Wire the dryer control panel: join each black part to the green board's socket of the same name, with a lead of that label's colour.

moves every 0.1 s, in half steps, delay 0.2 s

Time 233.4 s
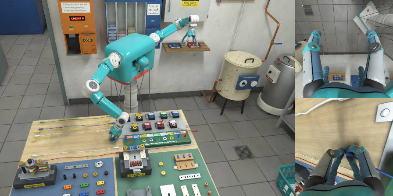C537 R446811537459591498568529433010t500493623i514500623m500517623r492500624e414719561 L600710736500600500442500419126t500573623i573500623m500427623r427500623e579689796

Rt500508496i489500495m500489495r511500494
Ri488500494m500488494r512500493
Rt500509495i487500494m500487494r513500493
R500496500t500510495i485500493m500485493r515500492
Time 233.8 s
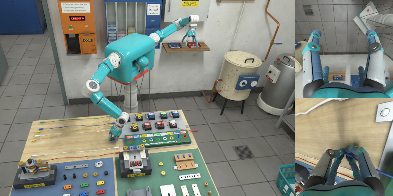C537 R446811537459591498568529433008t500494623i513500623m500516623r492500623e414719561 L600710736500600500442500419126t500573623i573500623m500427623r427500623e579689796

R501486502499500507500t500511493i484500491m500484492r516500490
R503476501501500518500t500511493i483500490m500483491r517500489
R507486501499500531500t500512492i482500489m500482490r518500488
R509500500498500538500t500512492i482501489m500480489
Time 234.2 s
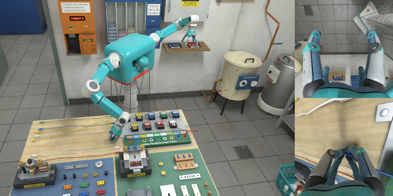C537 R446808537453588498566533433007t500495622i512500623m500516623r493500623e416719560 L600710736500600500442500419126t500573623i573500623m500427623r427500623e579689796

R507514501499500531500t500513492i481501489r520500487
R503520501499500519500t500514491i480501487m499478487r521500485
R499512503i478501486m499477486r522500484
R498502501t500515490i477501486m499476486r523500484
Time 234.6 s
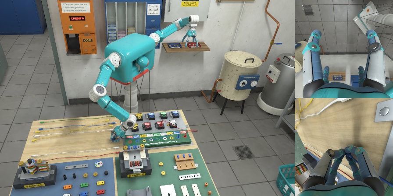C537 R447810537435576497557547432006t500496622i512500623m500515623r493500623e427728559 L601710736500600500442500419126t500573623i573500623m500427623r427500623e579689796

Rt500516489i477501485m499475484r524500482
Ri476501483m499474483r525500481
Rt500513491i481501488m499479488r520500486
R498498501t500504498i493500497m500492497r507500496
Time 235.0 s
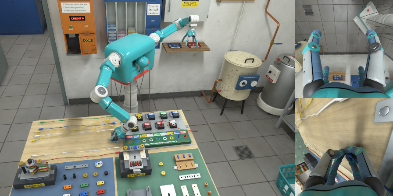C537 R447811537434575497557547432005t500496622i512500623m500515623r493500623e427728559 L601710736500600500442500419126t500573623i573500623m500427623r427500623e579689796

R498496501t500499500i501500500m500501500r499500500
R498492501t500498500i502500500m500502500r498500500
R498490501t500497500i503500500m500503500r497500500
R497490499t500496499i504500499m500503499r497500499
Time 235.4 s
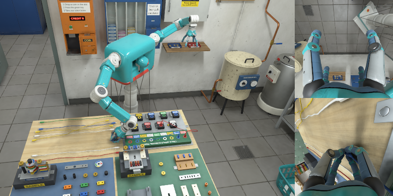C537 R447810537434575497557547432010t500494623i514500623m500518623r491500623e427728559 L601710736500600500442500419126t500573623i573500623m500427623r427500623e579689796

R497492499t500486500i511500499m500511499r488500499
Ri510500500m500510500r489500500
R497496502t500490501i506500501m500506501
Ri500500501m500499501
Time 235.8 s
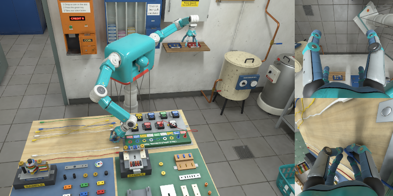C537 R447809537435576497557547432029t500483622i522500622m500525623r483500622e426727559 L600710736500600500442500419126t500573623i573500623m500427623r427500623e579689796

R498498501m500495500
Rt500499500m500494500
hold
Rm500498500
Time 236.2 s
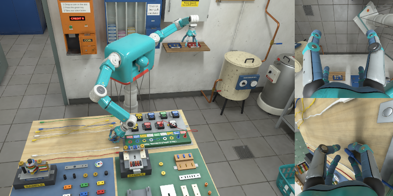C537 R447809537435576497557547432031t500479623i522500623m500524623r479500623e426727559 L600710736500600500442500419126t500573623i573500623m500427623r427500623e579689796

R498504501
R498510501e511504499
R500510500
R500508500
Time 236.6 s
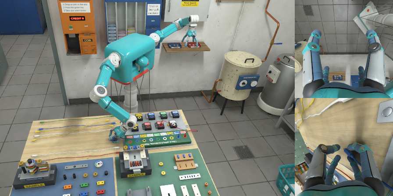C537 R447810537434575497557547432029t500479623i521500623m500521623r479500623e427727559 L600710736500600500442500419126t500573623i573500623m500427623r427500623e579689796

R498506501500500500500
Ri503500501m500503501
hold
Ri504500501m500504501
R498504501i505500501
R499498498i505500502m500505502
R498494497
R499496494i505500502m500505502
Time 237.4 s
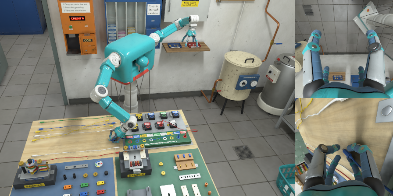C537 R447811537434575497557547432027t500479623i519500622m500519622r479500623e427727559 L600710736500600500442500419126t500573623i573500623m500427623r427500623e579689796

R500500496i504500501m500504501
R501504497
R499510498
hold
